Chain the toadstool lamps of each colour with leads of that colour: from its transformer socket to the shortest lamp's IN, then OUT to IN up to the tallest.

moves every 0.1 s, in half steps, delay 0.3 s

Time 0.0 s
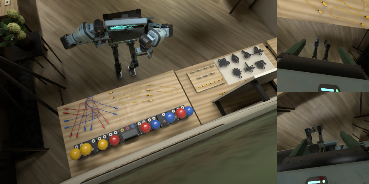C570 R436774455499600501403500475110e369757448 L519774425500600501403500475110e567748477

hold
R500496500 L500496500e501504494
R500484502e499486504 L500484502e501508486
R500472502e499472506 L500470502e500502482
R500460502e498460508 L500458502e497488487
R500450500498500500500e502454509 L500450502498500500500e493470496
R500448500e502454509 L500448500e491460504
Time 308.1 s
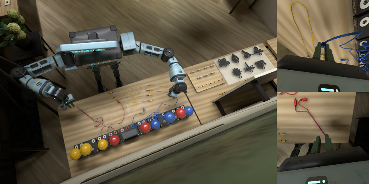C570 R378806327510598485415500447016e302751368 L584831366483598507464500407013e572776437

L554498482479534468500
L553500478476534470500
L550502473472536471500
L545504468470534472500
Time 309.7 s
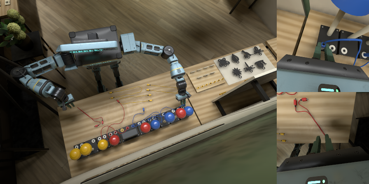C570 R378806327510598485415500447016e302751368 L616837341525573437407501464013e572778445

hold
hold
hold
hold
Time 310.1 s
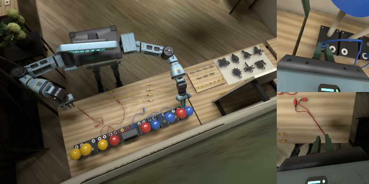C570 R378806327510598485415500447016e302751368 L616837340525573437407501463013e572779444

L500506498498502501500
L500510498
L500514498
L500514500
L500512500
L500510500
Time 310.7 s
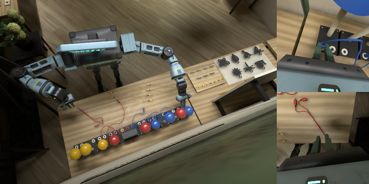C570 R378806327510598485415500447016e302751368 L616838340524573436407499464013e572779444

L500516502502500500500
L500522502
hold
L500516502
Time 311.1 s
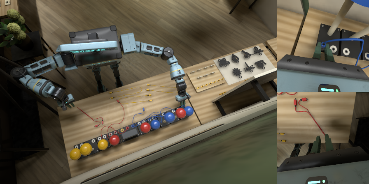C570 R378806327510598485415500447016e302751368 L616841340524573436407500464013e572780443

hold
hold
L500526502506500501500
L499538504
L499542504505500503500
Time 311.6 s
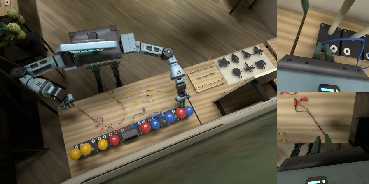C570 R378806328510598485415500447016e302751368 L616842340525572435407500464013e572781443

L497544505507500504500
L497546505510500502500
hold
hold
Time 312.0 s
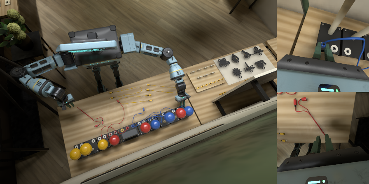C570 R378806328510598485415500447016e302751368 L616843340525572435407499464013e572781443

L499534504509500504500
L499522504508500502500
L500510502506500501500e501492496
L500500500504500501513
L500498500
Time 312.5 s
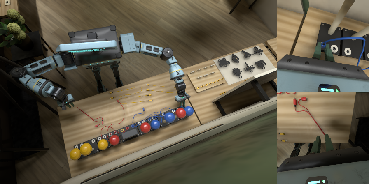C570 R378806328510598485415500447016e302751368 L616843340525572435407499464013e572781443

hold
hold
hold
hold
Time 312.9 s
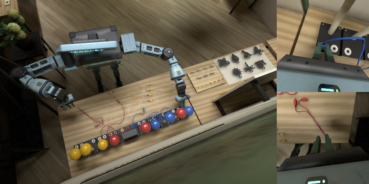C570 R378806327510598485415500447016e302751368 L616843340525573436407500464013e572780443

L500498502
hold
L500500502
L495488511
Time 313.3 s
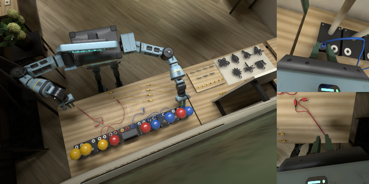C570 R378806327510598485415500447016e302751368 L616843340525573436407500464026e572780442

L488472526502500500510
L472452549505498503500
L453442569513498505500
L425452572526496510500
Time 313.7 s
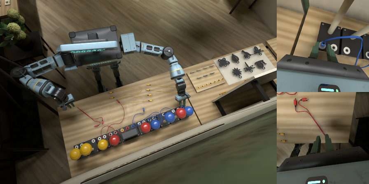C570 R378806327510598485415500447016e302751368 L616841342525573436407500464026e572779444

L398472566537494517500
L381492543542492520500
L370500520544492521500
L365502496544492521500
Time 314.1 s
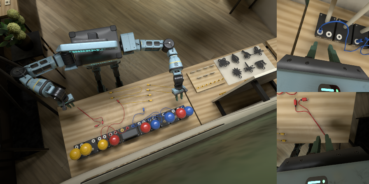C570 R378806328510598485415500447016e302751368 L602830356522583448408500461036e573771458

L365502480544492521500e499518395
L366504466544492523500e489520376
L369502456543494525500e477524365
L372508449543494525500e462526359
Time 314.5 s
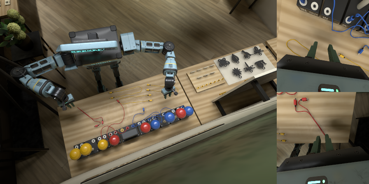C570 R378806328510598485415500447016e302751368 L574829359510597478411500455036e573773451

L378510442542492522500e447522360
L388514436539492524500
L397522432538494523500
L425536445534494521500
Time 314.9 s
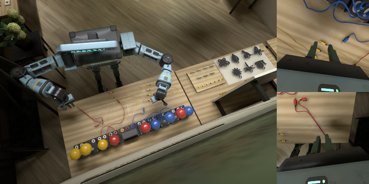C570 R378806327510598485415500447016e302751368 L546830349493599511413500451036e568777423

L452548460530494520500
L477546478523496516500
L492538492514498510500
L499526498507498504500
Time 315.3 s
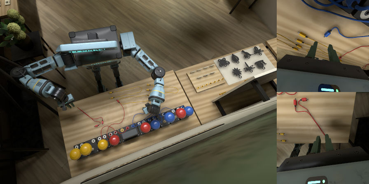C570 R378806327510598485415500447016e302751368 L527836336476590537416500446036e551783395

L500514498
hold
hold
L502500500
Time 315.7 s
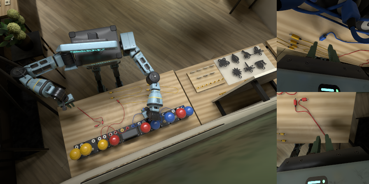C570 R378806327510598485415500447016e302751368 L525843334470584546417500445036e541787386

hold
hold
hold
L504506499
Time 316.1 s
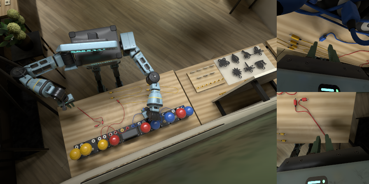C570 R378806327510598485415500447016e302751368 L525843334470584546417500445036e540787386

L509512498
L509516498500500502500
L504520499
L499524506
L493526513
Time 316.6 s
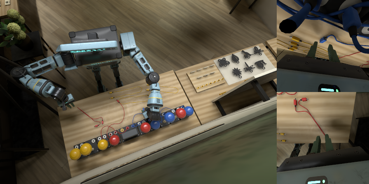C570 R378806327510598485415500447016e302751368 L526845334470584545417500445036e540787386

L493524513
L494518509
L497512503
L498508500
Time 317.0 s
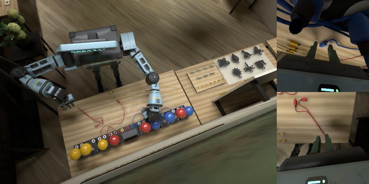C570 R378806327510598485415500447016e302751368 L526850336469584545417500444036e540790386

hold
hold
L499502498
L499500498498500500464
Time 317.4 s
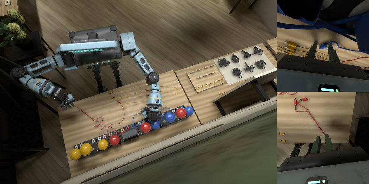C570 R378806328510598485415500447016e302751368 L525852336469584545417500444036e540791387

hold
hold
hold
L498496500
L500482500497500497500
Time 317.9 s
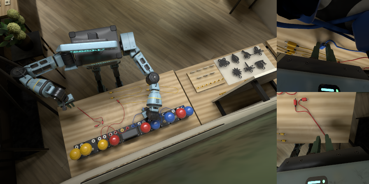C570 R378806327510598485415500447016e302751368 L525852336470584545417500444014e540791387

L502464500491502494500
L509442506482502489500e551466535
L516428512475504486500e564456550
L529426524469506482500
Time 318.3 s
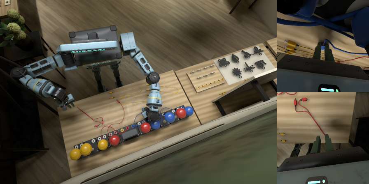C570 R378806327510598485415500447016e302751368 L525850336470585544417500444013e542791388

L556440542466506477500
L581454555461506476500
L601472559457506475500
L612482556455508475500
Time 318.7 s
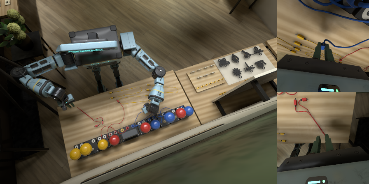C570 R378806327510598485415500447016e302751368 L528836339482594529415499447013e555783399

L618490549457508475500
L620494541455508475500
L624498532455508475500
L628496523453508474500
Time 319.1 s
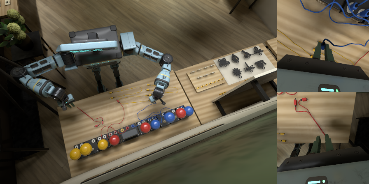C570 R378806327510598485415500447016e302751369 L550829351501600496412499452013e570777428

L624498499452506476500
L620504473452506478500
L607516441452508478500
L585526420453508481500
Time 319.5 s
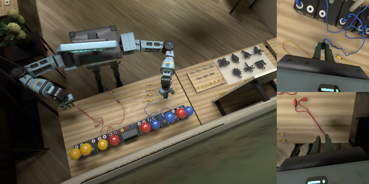C570 R378806328510598485415500447016e302751369 L577829359518591462410500457013e573771456

L557530419463506485500
L535530430472502489500e501534447
L518524449485500494500
L508514465494500499500
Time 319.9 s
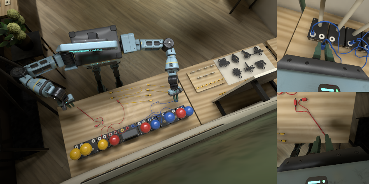C570 R378806328510598485415500447016e302751369 L601832348528567432407500462013e572772458

L504510483
L502506492
hold
hold
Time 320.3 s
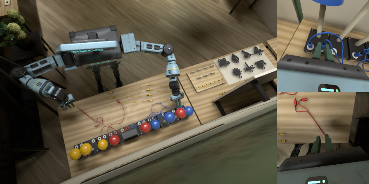C570 R378806327510598485415500447016e302751368 L606836336530556423407501464013e572778449

hold
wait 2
L500502500496500499500
L500502500494500499500
L502506500
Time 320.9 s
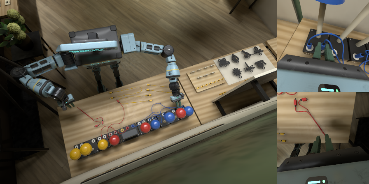C570 R378806327510598485415500447016e302751368 L606837335531556423407500463013e572779448

L502508500
L500510498
L500510498
L498516500
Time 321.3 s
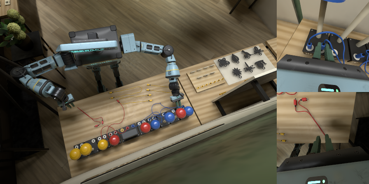C570 R378806327510598485415500447016e302751368 L606838336531554422407500463013e572779449

L500522502502500500500
L500520502
hold
hold
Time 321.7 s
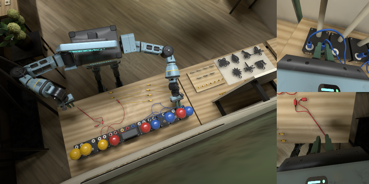C570 R378806328510598485415500447016e302751368 L606840336531553421407500463013e572780448

L500528502505500503500
L500540502
L497546503
L497548503508500502500
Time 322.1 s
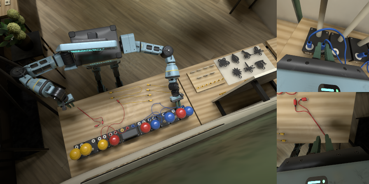C570 R378806328510598485415500447016e302751368 L606840336531553421407500463013e572781448

hold
L499544504
hold
hold
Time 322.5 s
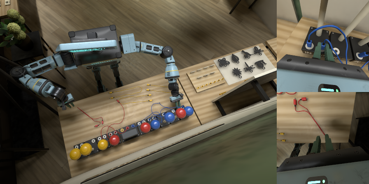C570 R378806328510598485415500447016e302751368 L606841336531552420407499464013e572782448

L498532501
L500522502508500502500
L500510500506500501500
L500500500504500501513
L500498500
hold
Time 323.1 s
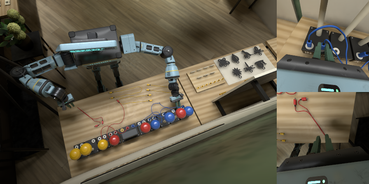C570 R378806328510598485415500447016e302751368 L606841336530552421407499464013e572782448

hold
L498498501
L493490513
L486480532500500500510
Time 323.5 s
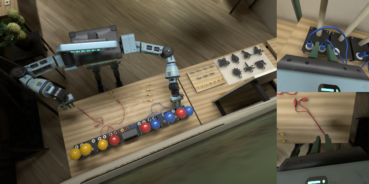C570 R378806327510598485415500447016e302751368 L606841336530554421407500464026e572781448

L468466556506498501500
L445456573515496506500
L415466570528492513500
L390482556537488517500
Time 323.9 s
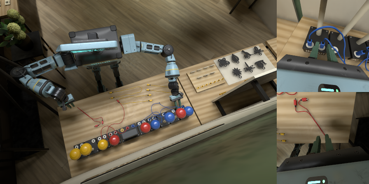C570 R378806327510598485415500447016e302751368 L605839339530554421407500464027e572779452

L372494535542488520500
L366502519544488523500
L366504503544488523500
L362504491543488525500e501538395
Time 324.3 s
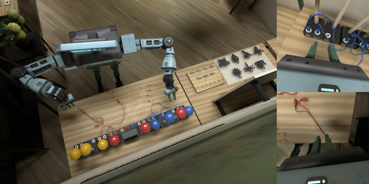C570 R378806328510598485415500447016e302751369 L588831353530570435409500458036e572770463

L362504483541488526500e491538376
L363502477541488526500e480534368
L364504475541488526500
L366500474541488528500
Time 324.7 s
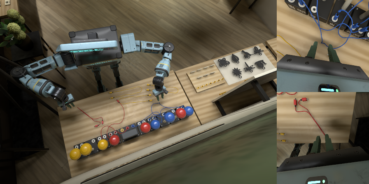C570 R378806328510598485415500447016e302751368 L558832355521591463414499450036e573776448

L366502474541488528500
L369504473538488530500
L366506474536488531500e433522402
L369506479536488531500
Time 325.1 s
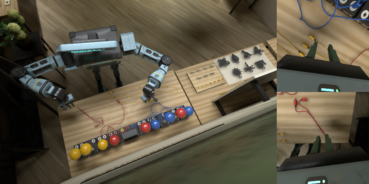C570 R378806327510598485415500447016e302751368 L529832350504600494419500441036e566783420

L370512485534490531500
L375520490534490531500
L399532502532488530500
L431542512526490527500
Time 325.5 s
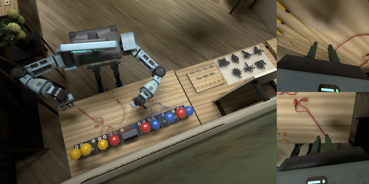C570 R378806327510598485415500447016e302751368 L500832345481596522425500434036e552789397

L461540515518492521500
L481528512509496513500
L492516506503498505500
L497508503
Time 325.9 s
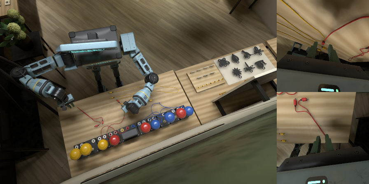C570 R378806327510598485415500447016e302751368 L477839345459581542430501428036e539799389

hold
L500502500
hold
hold
